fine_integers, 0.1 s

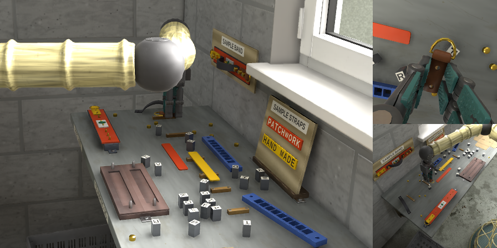R 772 -9 87, 0 0 -100, 20 98 0, 23. Camera 88 -1552 612, 41 86 -32, 91 -42 4
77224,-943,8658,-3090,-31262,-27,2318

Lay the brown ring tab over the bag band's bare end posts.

75265,-962,8633,-491,-31355,-142,2092
